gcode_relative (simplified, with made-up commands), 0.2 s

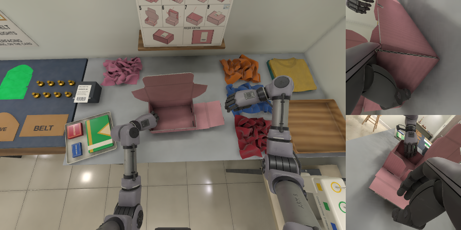R 502 -308 912, -2 21 -98, -7 97 21, 24, tips 15 27 124, 22 65 125, 5 67 125, -13 67 122, -33 68 110. L 479 122 822, 59 2 -81, -15 98 -9, 5, tips 12 -37 123, 21 -56 125, 5 -58 124, -12 -60 121, -31 -60 109. Base. Head 0 69. Camera 216 0 1570, 36 0 -93, 0 -100 0

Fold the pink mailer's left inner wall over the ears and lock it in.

T1 G91 G1 X0.0 Y-0.4 Z-0.1 A0.0 B0.0 C0.0 S8.7
T1 M100 (thumb) -0.1 2.8 -0.9
T1 M100 (index) -0.5 -0.9 -1.0
T1 M100 (middle) 0.0 -1.3 -1.4
T2 G91 G1 X0.0 Y0.0 Z0.0 A0.0 B0.0 C0.0 S0.0
